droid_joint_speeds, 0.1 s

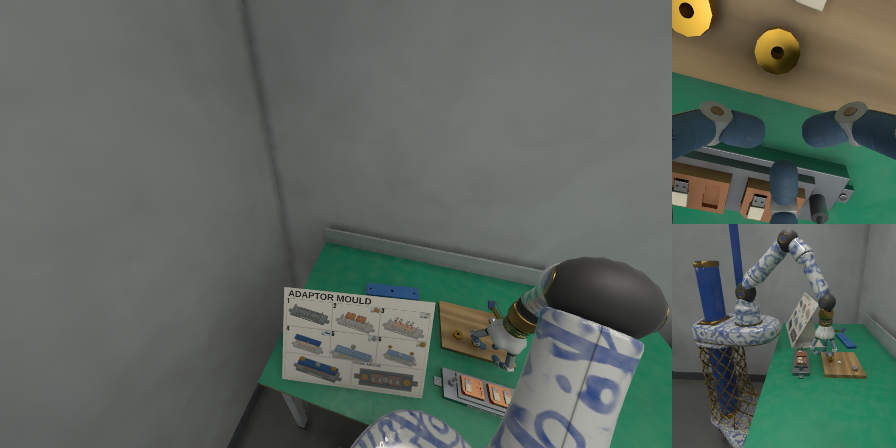R joints 1 40 -13 108 16 34 67, 495 -91 69, 0 1 -100, -4 -100 -1, 26, tips 0 -21 133, 18 10 133, -18 10 133. Torso joints 577. Base. Camera 15 192 813, 68 37 -63, 48 -88 0

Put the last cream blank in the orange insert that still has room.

[-0.33, 0.25, -0.41, -0.34, 0.53, 0.27, 1.48, 0.82, 0.000, 0.000, 0.000, 0.000, 0.000, 0.000, 0.000, 0.000, 0.000, 0.000, 0.000, 0.000, 0.00]
